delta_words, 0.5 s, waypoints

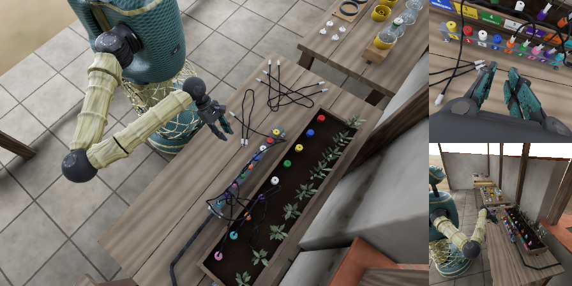R -11 965 475, 45 79 -41, -67 0 -74, 26. Camera 1100, -5 91 41, 100 5 0

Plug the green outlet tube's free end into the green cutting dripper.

R right 22 up 12 away 117 tipaway 25 cw 4 tipleft 26
